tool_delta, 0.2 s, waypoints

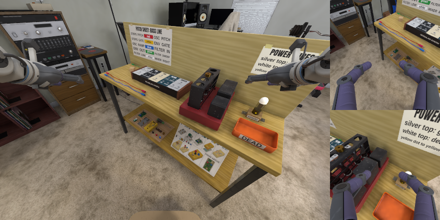R 351 202 384, 13 59 80, 99 0 -17, 60, tips 0 -39 146, 0 38 147. L -352 202 381, -14 59 79, 98 0 18, 60, tips 0 39 146, 0 -37 147. Base. Head 0 41. Camera 422, 0 66 75, 100 0 0

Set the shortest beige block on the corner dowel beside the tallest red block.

R500502500500500500501i500500500 L500502498500500500501t500500500i500500500 B540555488
